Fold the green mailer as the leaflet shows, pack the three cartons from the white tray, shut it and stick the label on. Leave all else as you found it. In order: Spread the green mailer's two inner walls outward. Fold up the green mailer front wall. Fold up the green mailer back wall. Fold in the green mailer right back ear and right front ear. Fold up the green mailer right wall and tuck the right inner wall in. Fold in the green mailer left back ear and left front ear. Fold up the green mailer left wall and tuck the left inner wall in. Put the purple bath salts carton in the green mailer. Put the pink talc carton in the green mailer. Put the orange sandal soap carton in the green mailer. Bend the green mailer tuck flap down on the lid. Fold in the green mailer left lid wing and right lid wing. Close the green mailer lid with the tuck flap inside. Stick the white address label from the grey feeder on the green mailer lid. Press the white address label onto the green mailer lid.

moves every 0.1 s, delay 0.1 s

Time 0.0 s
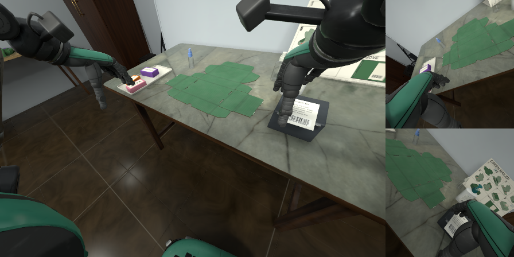C548 R540552305500600501533499594096t515488623i521606624m504606625r487607622l472604602e605525241 L437551330500600500467500406096t515512623i521394624m504394625r487393622l472396602e384561267 E521530

hold
B501502499
B504508496
B508517492
B512527489
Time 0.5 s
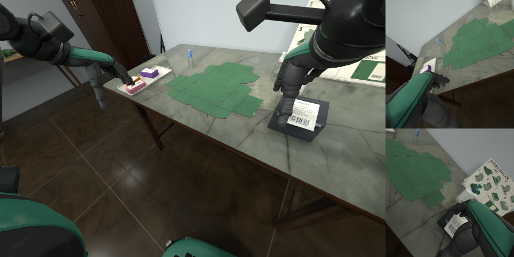C548 R540552306500600501534499594096t515488623i521606624m504606625r487607622l472604602e605525241 L437550331500600501467501406096t515512623i521394624m504394625r487393622l472396602e383562267 E521530

B516535485
B520542482
B523548479
R500500501 L500500501 B526553476
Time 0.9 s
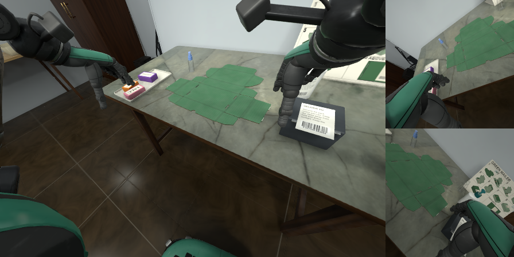C548 R540552305500600501533499594096t515488623i521606624m504606625r487607622l472604602e606525240 L437550330500600501467501406096t515512623i521394624m504394625r487393622l472396602e385562264 E521530

B528558474
B530561473
B531564472
B531564471
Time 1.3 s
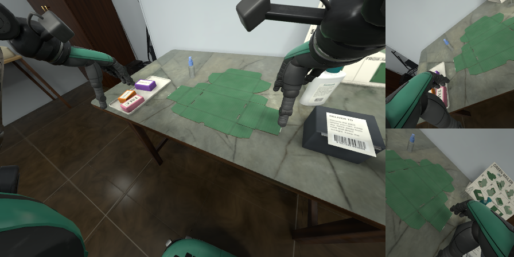C548 R540552305500600501533499594096t515488623i521606624m504606625r487607622l472604602e607525240 L437551330500600500467500406096t515512623i521394624m504394625r487393622l472396602e386561263 E521530

B531564471
B531562472
B529560473
B527556475
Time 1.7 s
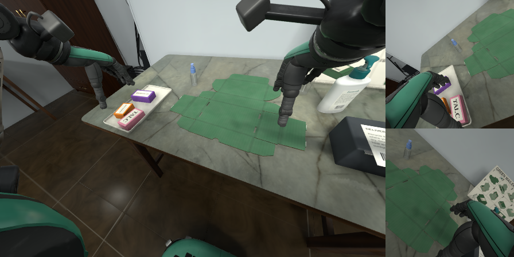C548 R540552305500600501533499594096t515488623i521606624m504606625r487607622l472604602e607525240 L437551330500600500467500406096t515512623i521394624m504394625r487393622l472396602e386561263 E521530

B524552477
B522546480
B518538483
B515530486
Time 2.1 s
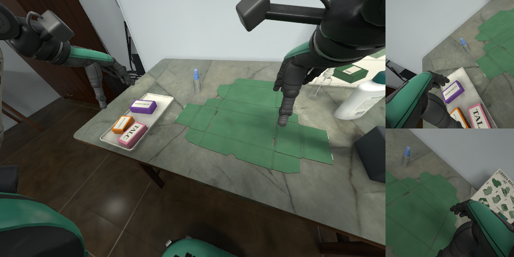C548 R540552305500600501533499594096t515488623i521606624m504606625r487607622l472604602e607525240 L437551330500600500467500406096t515512623i521394624m504394625r487393622l472396602e385561264 E521530

B510522490
B506514494
hold
hold
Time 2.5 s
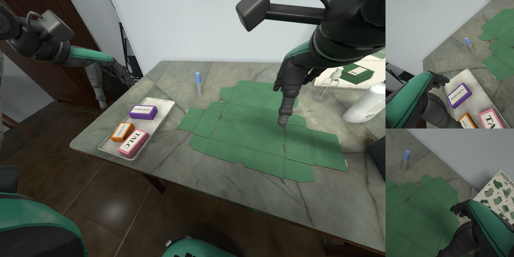C548 R540552305500600500533500594096t515488623i521606624m504606625r487607622l472604602e605524241 L437551330500600500467500406096t515512623i521394624m504394625r487393622l472396602e384561266 E521530

hold
hold
hold
hold
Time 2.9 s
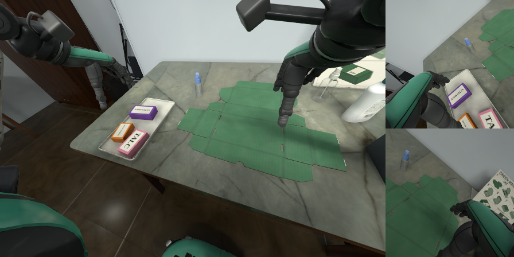C548 R540552305500600501534499594096t515488623i521606624m504606625r487607622l472604602e605525241 L437551330500600500467500406096t515512623i521394624m504394625r487393622l472396602e384561267 E521530

hold
hold
R500499499 L500499499
R500494499e499496499 L500494499e500495499
R499486499501500500500e498488496 L500486499501500500500e499486497
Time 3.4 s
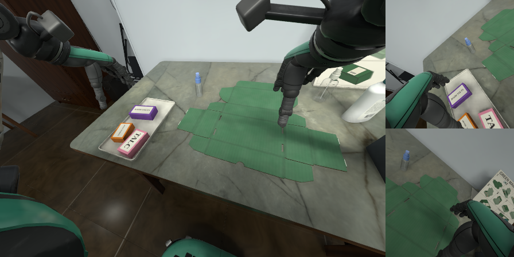C548 R540552305500600501533500594096t515488623i521606624m504606625r487607622l472604602e605525241 L437551330500600500467500406096t515512623i521394624m504394625r487393622l472396602e384561267 E521530

R499477498e496479493 L499478498e498477494
R499474497e496475492 L499474497e498472494
R500470499e495472492 L500470498e497467495
R500473500e495473492 L500473500e497468495
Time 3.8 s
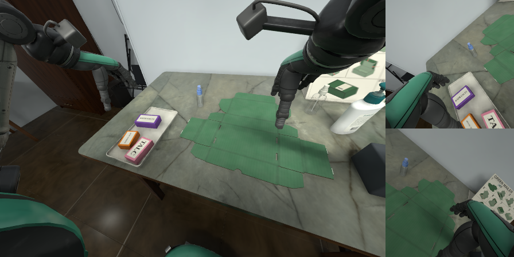C545 R542553310500600502534499594096t515488623i521606624m504606625r487607622l472604602e605528243 L439552335500600502466501406096t515512623i521394624m504394625r487393622l472396602e385564271 E521530

R501477501e496475492 L500477501e497471494
R501481500e496477492 L500480501e498475494
R500480500e496477493 L500480500e498475494
R500480500e496477493 L501480500e498475494
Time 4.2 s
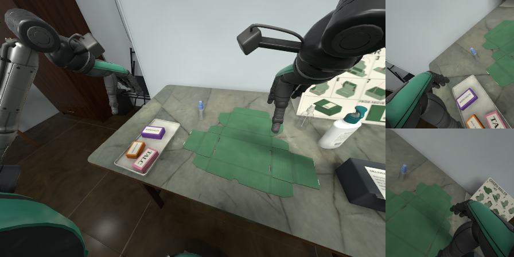C542 R545556315500600501535499594096t515488623i521606624m504606625r487607622l472604602e606530245 L442554342500600501466501406096t515512623i521394624m504394625r487393622l472396602e386564276 E521530

R500479500e496476493 L501479500e498474495
R500481500e496477494 L500480500e499475495
R500481500e496478494 L500480500e499476495
R500481500e496478494 L501481501e499475495
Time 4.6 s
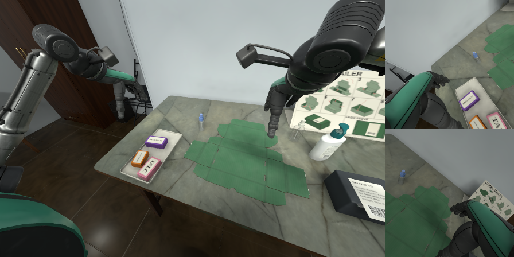C540 R547559321500600501535499594096t515488623i521606624m504606625r487607622l472604602e606532247 L444558347500600501466501406096t515512623i521394624m504394625r487393622l472396602e388564279 E521530

R501482501e496477494 L501482501e499475495
R500487501e497480495 L500486501e499478494
R500494501499500500500e498489497 L501493501499500500500e499488496
L501499501
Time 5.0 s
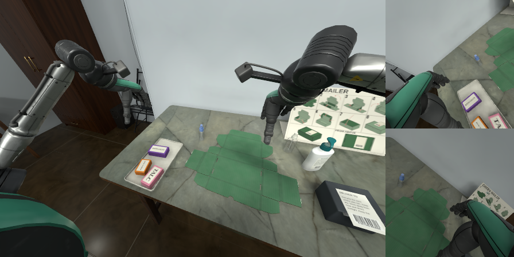C537 R549564326500600501535499594096t515488623i521606624m504606625r487607622l472604602e606534250 L446562353500600501466501406096t515512623i521394624m504394625r487393622l472396602e389565282 E521530

hold
L500499500
hold
hold
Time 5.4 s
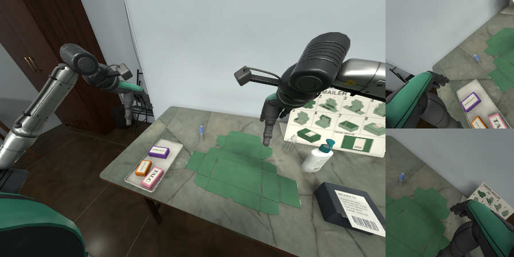C537 R549565326500600500535500594096t515488623i521606624m504606625r487607622l472604602e606534249 L447563353500600500465500406096t515512623i521394624m504394625r487393622l472396602e389565282 E521530

E492506
E469522
E441543
E422556
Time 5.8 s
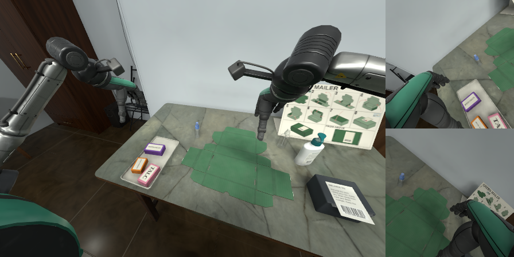C540 R543564329500600500529500596096t515488623i521606624m504606625r487607622l472604602e604533256 L439562349500600500471500404096t515512623i521394624m504394625r487393622l472396602e386564276 E518532

E425555
E448538
hold
hold
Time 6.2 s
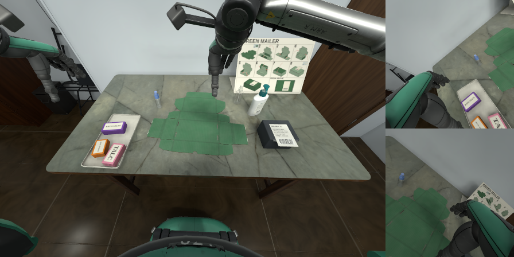C552 R512559339500600500501500600096t515488623i521606624m504606625r487607622l472604602e591528286 L407557329500600500499500400096t515512623i521394624m504394625r487393622l472396602e377559243 E501544

hold
hold
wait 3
R498501499499500502500
R493503496497500506500
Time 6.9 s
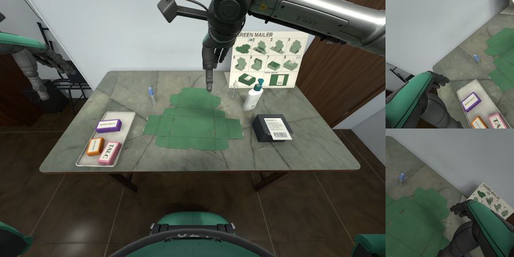C553 R510558339500600500499500600096t515488623i521606624m504606625r487607622l472604602e590527288 L405557327500600500501500400096t515512623i521394624m504394625r487393622l472396602e376558241 E500545

R486507492494501511500
R479509487490502517500
R471509482486503523500e503513499
R465507477481504529500e504516498
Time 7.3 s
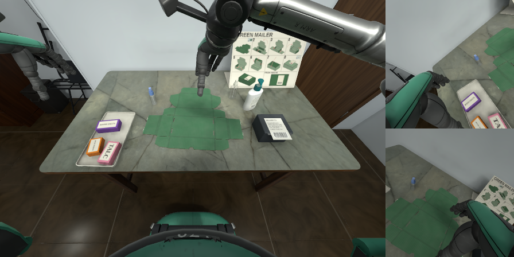C553 R502561335481598489500511599096t515488623i521606624m504606625r487607622l472604602e591531288 L405557327500600500501500400096t515512623i521394624m504394625r487393622l472396602e376558241 E500545

R461501473476507534500e505521497
R459494471471510538500e504526497
R459483472465513542500e506528495
R463471476458516545500e507530492
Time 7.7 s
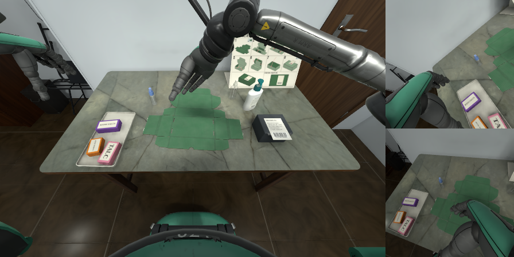C553 R484560323436567463497546589096t515488623i521606624m504606625r487607622l472604602e592539287 L405557328500600500501500400096t515512623i521394624m504394625r487393622l472396602e376558241 E500545

R472458485451519547500e507532489
R484448497445520548500e507533487
R498444512440521548500e508534485
R514444529436521548500e507533483
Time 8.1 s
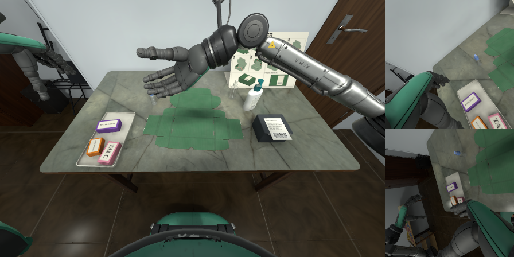C553 R473542317407494463474582550096t515488623i521606624m504606625r487607622l472604602e595552284 L405557328500600500501500400096t515512623i521394624m504394625r487393622l472396602e376559241 E500545

R530449544434520549500e506531482
R544459556434519550500e506528481
R556475563434517549500e505526482
R565494565435516549500e504523481
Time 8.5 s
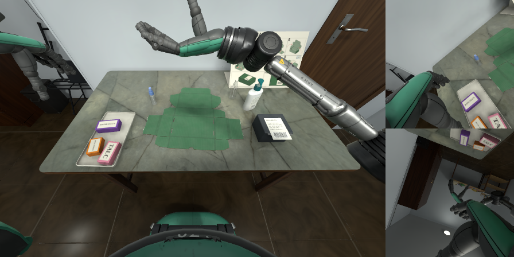C553 R488517340444428540418555484096t515488623i521606624m504606625r487607622l472604602e598564277 L405557327500600500501500400096t515512623i521394624m504394625r487393622l472396602e376558241 E500545

R569516562437515548500
R569536554439515547500
R565554543441515545500
R559565530443515543500
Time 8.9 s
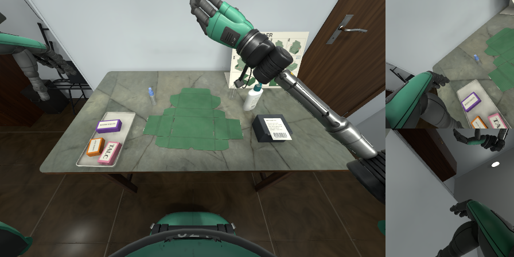C553 R518527367496475597404474489096t515488623i521606624m504606625r487607622l472604602e600572269 L405557328500600500501500400096t515512623i521394624m504394625r487393622l472396602e376559241 E500545

R550570516447515541500e502517482
R541571504451514537500e501517482
R532569493455514533500
R525562485459513528500
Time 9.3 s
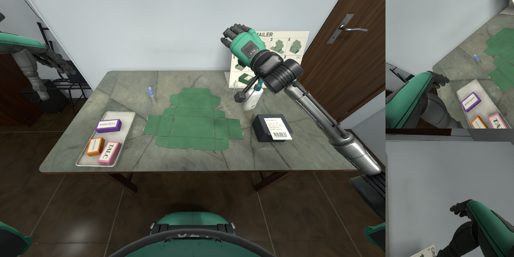C553 R538559372508550586434437542096t515488623i521606624m504606625r487607622l472604602e602578261 L405557327500600500501500400096t515512623i521394624m504394625r487393622l472396602e376558241 E500545

R518554480464512524500
R513545479469510520500
R509535480475509515500
R506526482481507511500
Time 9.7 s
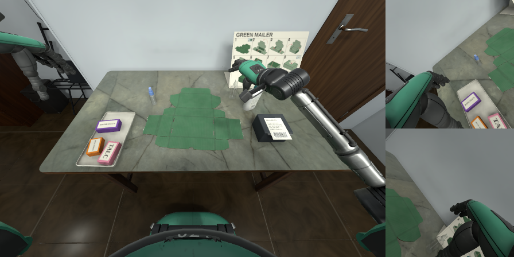C553 R545582363495586551464451579096t515488623i521606624m504606625r487607622l472604602e603581255 L405557327500600500501500400096t515512623i521394624m504394625r487393622l472396602e376558241 E500545

R503518486486505508500
R502510492491503505500
R501503497
hold
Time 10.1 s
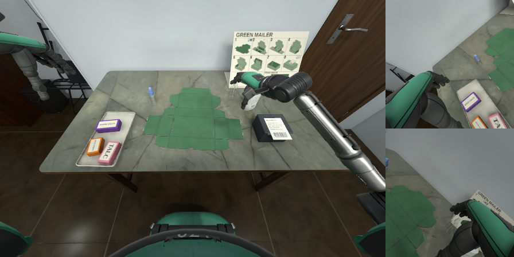C553 R546589358489593536474463589096t515488623i521606624m504606625r487607622l472604602e603582253 L405557327500600500501500400096t515512623i521394624m504394625r487393622l472396602e376558241 E500545

hold
hold
R500508504t500502501i500498501m500498500r500498500l500499501 L515517513503507499500t500498501i500502501m500502500r500502500l500501501
R500516508t500507501i500493501m500492500r500492500l500495503 L530534526506514498500t500493501i500507501m500508500r500508500l500505503
R501521510t500511501i500489501m500488500r500488500l500492504 L537543533507517497500t500489501i500511501m500512500r500512500l500508504
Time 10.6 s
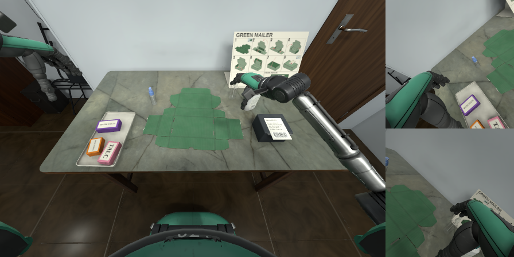C553 R546591359489593536473463589096t515489623i521604625m504605625r488605622l472604603e603582254 L409561331501600503495503400096t515511623i521396625m504395625r487395622l472396603e377560242 E500545

R501520511t500512500i500487500m500488500r500488500l501492504 L537542534507517497500t500488500i500513500m500512500r500512500l501508504
R500520510t500512500i500489500m500488500r500488500l501492504 L538542533508517497500t500488500i500511500m500512500r500512500l501508504
R500520509t500512500i500489500m500488500r500488500l500492503 L538541532508517496500t500488500i500511500m500512500r500512500l500508503
R501520509t500514500i500488500m500488500r500488500l500491502 L538542532508518496500t500497500i500501500m500503500r500506500l500508502
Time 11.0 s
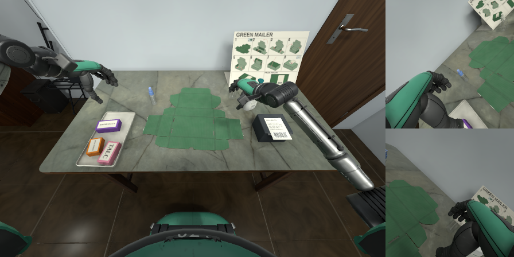C553 R546600363489593536473463589069t515504624i521589625m504589625r488589622l473593608e600585254 L424579345507599511471513405070t515496624i521411625m504411625r488410622l473407608e383571247 E500545

R501520510t500512500i500488500m500488500r500489500l500489501 L538542533508518497500t500489500i500505500m500502500r500505500l500508501
R501520510i500497500m500498500r500495500 L538543533508517497500t500498500i500502500m500502500r500502500l500502500
R501520510t500499500i500499500m500499500l500499500 L538543533508517496500t500496500i500505500m500505500r500504500l500503500
R500519510501499499500t500501500i500498500m500497500r500498500l500497500 L537542533508517496500i500503500m500505500
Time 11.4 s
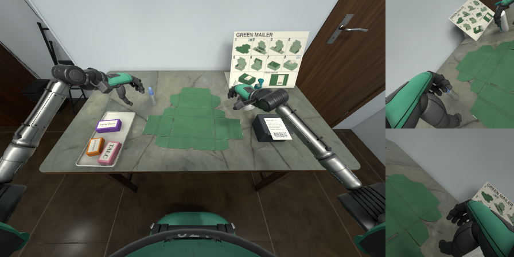C553 R546609367489593536473463589046t515517624i521578626m504579625r488578622l473581609e598587255 L439596359516597518450524417057t515488624i521417626m504415625r488417622l472415609e394580254 E500545

R500519510t500510499i500492499m500495499l500496500 L537542533509517497500t500489499i500505500m500502500
R500520510t500501500i500498500m500498500l500499500 L538542533509517497500t500499500i500501500m500502500
R501519509t500505500i500497500m500498500l500499500 L536539530508516497500m500501500
R501512505t500496500i500502500m500500501l500499500 L523525519505510498500i500499500
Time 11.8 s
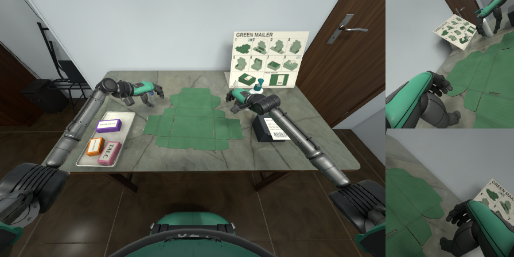C553 R546617372490593536472462588039t515521624i521574625m504576625r488576622l472580609e595588256 L454614373526594523433535435049t515483624i521420626m504419625r488419622l472417609e408585265 E500545

Rt500498500 L509510507
R500499499i500502500
hold
hold
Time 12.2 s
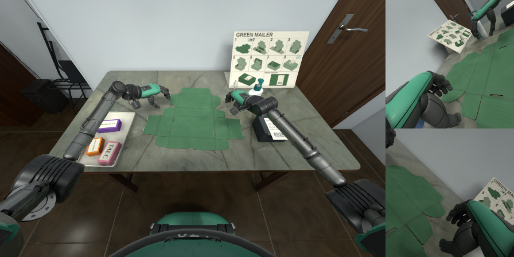C553 R547619373489593536472462588041t515519624i521575625m504575626r488576622l472578609e593589257 L458618377528593525430537440052t515486624i521420626m504420625r488419622l473417609e416585270 E500545

hold
R500510501 L500510501
R501519501 L499521502
R501525501 L498527502
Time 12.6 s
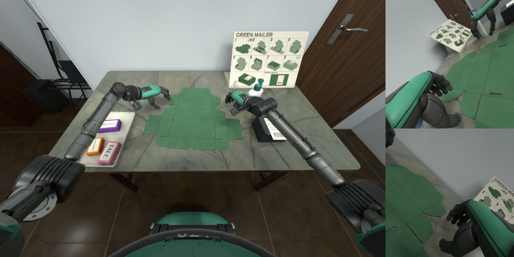C553 R547622373489593536472462588041t515519624i521575625m504576626r488576622l472578609e593589257 L458621377528593525430537439052t515486624i521420626m504420625r488419622l473417609e416585270 E500545

R500523501 L497524500
R497514499500497500500 L495516489500497500500
R495509497499494500500 L494508479499494500500
R496508499499495500500t501496501 L495506483499495500500t501505501
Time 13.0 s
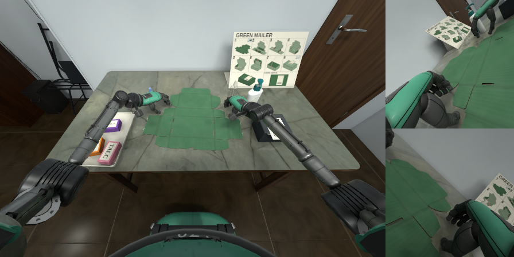C553 R546628374488593536470462588038t513522623i521575625m504575626r488576622l472578609e592590258 L456628375527593526432538438046t514481624i521420626m504420625r488419622l472417609e417587270 E500545

L498505493t502508501
R498507500t504493502 L500505499t502511501
Rt505493502 Lt502512501
Rt506492502 Lt502513501 B499500500
Rt506491502 Lt503514501 B492500500
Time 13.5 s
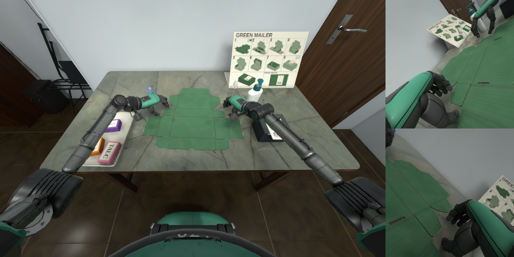C553 R546628373488593535467463587038t512522624i521575625m504575626r488576622l472578609e593588258 L456628372526593527433538435045t514480624i521420626m504420625r488419622l472417609e414590264 E500545

Rt507490501 Lt503516501 B479499500
Rt507488502 Lt504517501 B464498500
Rt507484502 Lt505519501 B451498500
Rt505481502 Lt506520501 B443498499
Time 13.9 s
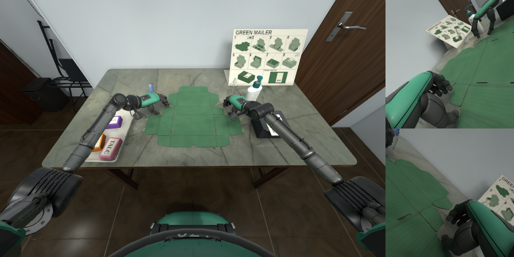C553 R545628373487593535467463587032t516528623i521575625m504575626r488576622l472578609e593588257 L456628372527593526433537435045t513480624i521420626m504420625r488419622l472417609e414589263 E500545

Rt503480502 Lt506519500 B439497499
Rt500480501 Lt506518499 B440497499
Rt498480501 B446497499
Rt497480501 Lt506515499 B455498499
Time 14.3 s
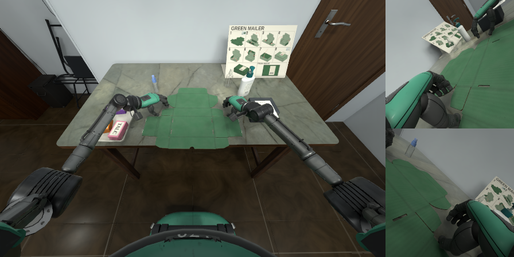C553 R545628374487592536467462587037t520523624i521575625m504575626r488576622l472578609e593589259 L456627373526593527433538436053t514487624i521420626m504420625r488419622l472417609e414590265 E500545

Rt497481500 B467499500
Rt497482500 Lt505510500 B482500500
Rt497483500 Lt504509500
Lt503508500
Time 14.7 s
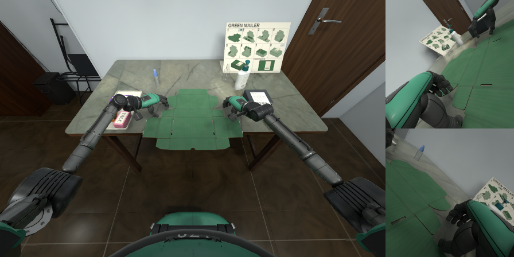C553 R545627374487592536468462586043t517517624i521575625m504575626r488576622l472578609e593589260 L456627373526593527433538436057t516491624i521420626m504420625r488419622l472417609e414590266 E500545

Lt502507500
Rt497489500 Lt499504500
Rt496490500 Lt498502500
Rt496491500 Lt498502501
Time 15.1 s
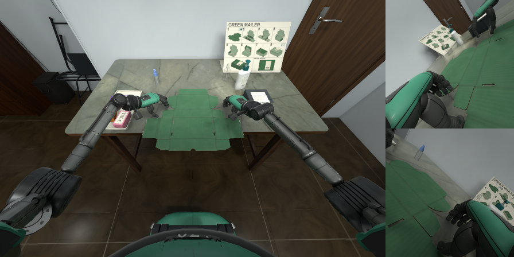C553 R545627374487593535468462587046t517514625i521575625m504575626r488576622l472578609e593588259 L455627373526593526433537435058t519492624i521420626m504420625r488419622l472417609e414589265 E500545

Rt496491500 Lt497501501
Rt496492500 Lt497500501
Rt496493500 Lt496500500
Lt496499500
R500499503t495494500 L500499504500500500500t495504500i500495500m500495500r500495500l500495500
R500485503 L500486510t495511499i500489500m500489500r500489500l500492499
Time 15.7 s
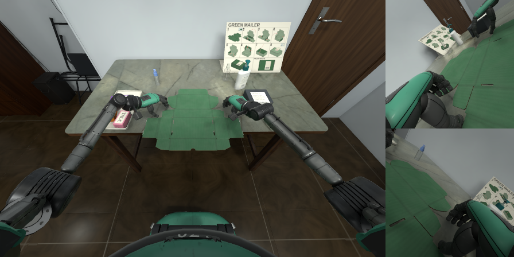C553 R545627374487593535468463587045t516515624i521575625m504575626r488576622l472578609e593588259 L455627372526593526433536435056t518491625i521420626m504420625r488419622l472417609e414589265 E500545

R502471499501500502500t496496500 L504472513500502501500t496515499i500487500m500487500r500487500l500491498
R504473479504500508500t502505500 L521475498497511506500t501507500
R508485457507500514500t503508500 L538487480494520513500t502501500l500496499
R510496444509501518500t503507500 L549498471492526517500
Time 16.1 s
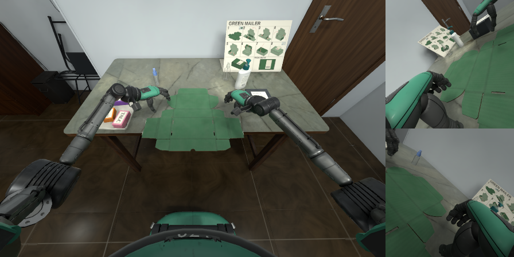C553 R546618370483592536469460586049t512511625i521575625m504575626r488576622l472578609e597587254 L459619373524595521428532438082t513503624i521407626m504407625r487406622l472407608e414585268 E500545

R510500441509501520500t502504500 L552501470491527518500l500498499
R509502441509500520500 L551504470491527517500
R509501440509500520500 L547506472492525516500
R509501439509500521500 L531515482495516510500
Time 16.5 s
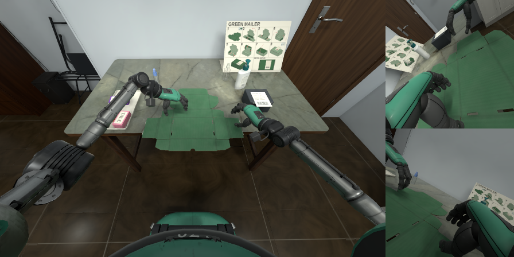C553 R549617347461579548483443580042t515518625i521575625m504575626r488576622l472578609e607586229 L479620361504600504405505469080t515501624i521406626m504406625r488405622l472405607e422580278 E500545

R508503443510500520500 L514524493l500501501
R504515461511500513500 L502525499
R498528480512500506500 L500519500l500500501
R495536491512500502500 L500514501
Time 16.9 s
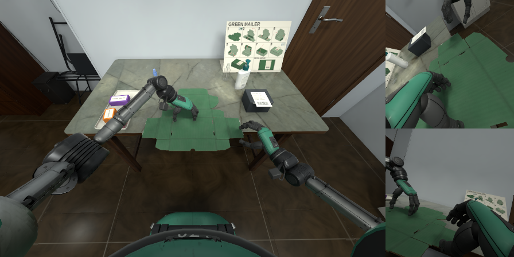C553 R551618326444559558499429571042t515518625i521575625m504575626r488576622l472578609e612578211 L487628356495600499402495482080t515501624i521406626m504406625r488405622l472405607e430580281 E500545

R493535494511499500500 L500513501
R485523496507499500500 L499514500
R475510500 Lm499497501
R462502502 L498513500m499496501
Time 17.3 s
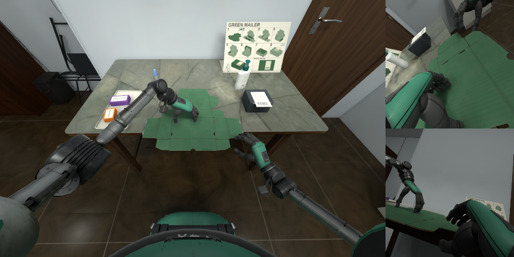C553 R548631324442548566500419559042t515518625i521575625m504575626r488576622l472578609e606586214 L488630357498600500402498482078t515501624i521407626m505408625r488405622l472406607e431580282 E500545

R453500502 Lm499495501
R449499502 Li500498500m498495501
R448500503 Lm498494501
R448500503 Li500498499
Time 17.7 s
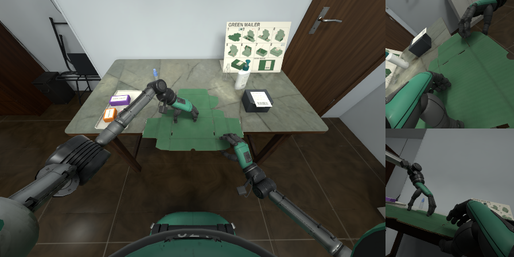C553 R530631324442548566500419559042t515518625i521575625m504575626r488576622l472578609e596595213 L488630357499600500402499483078t515501624i521407626m505408625r488405622l472406607e430581281 E500545

R451499502 Li500497499m498493501
R470493503498500500500
R489486504495500500500 Lm498492502
R500483507488500500500
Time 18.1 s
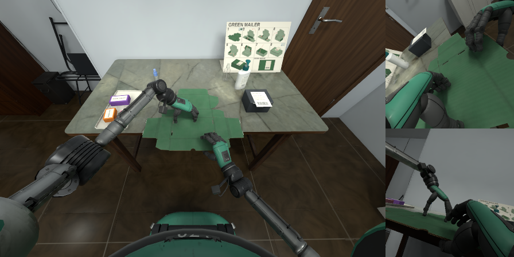C553 R511631324442548566500419559042t515518625i521575625m504575626r488576622l472578609e582602212 L488630357499600500402499483079t515501624i521406625m505408624r488405622l472406607e430581281 E500545

R501482511481500500500 Li499498500m497492502
R501482516476499500500t501504499 Lm497491502
R501483519473499500500 Li500498501
R501487523472500500500t502507499e469512524 Lm498491501
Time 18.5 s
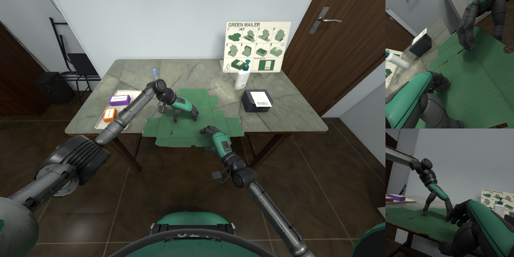C553 R510624327442563552499436577047t514513624i521575625m504575626r488576622l472578609e575604209 L488630358499600501402500482080t515501624i520405625m504407625r488405622l472406607e430581281 E500545

R501491527471501500500t502509500e487509543
R501495529471501500500t502510500e504504557 Lm499492501
R502499530473501499500t502511500e505500560 Li501500500
R502503529476500499500t503512500e500497556 Lm500493501
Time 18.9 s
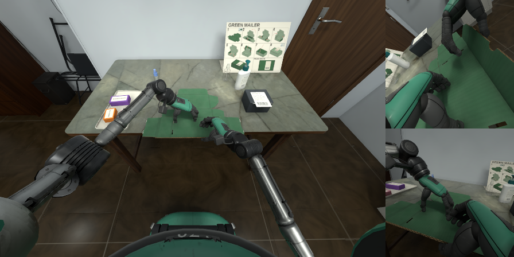C553 R510620334442578522499472596047t514513624i521575625m504575626r488576622l472578609e568608223 L487630358499600501402500482081t515501624i520404626m503405625r488405622l472406607e430581281 E500545

R500505527480500500500t503513499e501493550 Li501501500
R499507524485501500500t504513499e506490541 Li501501500
R500508521490501499500t504513499e504491530 Lm502494501
R501508516494501499500t505512499 Li500501500m502495502
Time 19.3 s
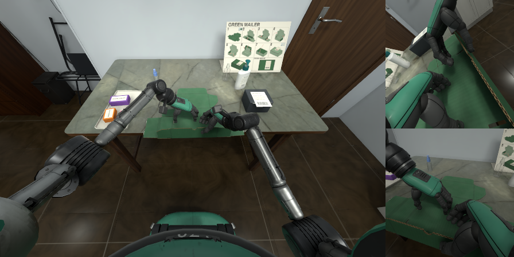C553 R511621342442582500499499600045t513515625i521575625m504575626r488576622l472578609e569605243 L487630358499600502402499482082t515501624i521404626m502404625r488405622l472406607e430581281 E500545

R501508513497501500500t504512499 Lm503495502
Li499502500m503496502
Lm504496502
hold
